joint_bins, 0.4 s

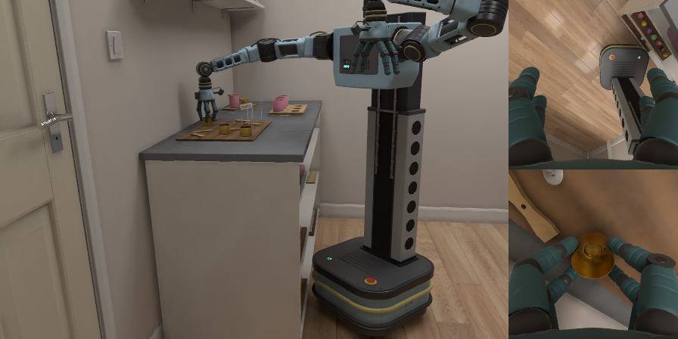R joints 93 72 -111 57 -79 76 74, 459 -598 864, 0 0 -100, 0 100 0, 30, tips 19 -23 131, 19 23 131, -19 24 131, -19 -23 131. L joints 144 75 -116 124 -65 104 -41, 350 289 1095, 0 0 -100, 0 -100 0, 112, tips 19 66 131, 19 -66 131, -19 -66 131, -19 66 131. Torso joints 673. Base. Camera 1351 1192 1171, -52 -81 -27, -84 54 -4

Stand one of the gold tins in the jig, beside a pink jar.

157 140 139 140 111 163 132 35 128 128 128 128 128 128 128 128 128 128 129 128 128 128 128 128 128 128 128 255 128 128 128 128 128 128 128 128 128 128 128 128 128 128 128 128
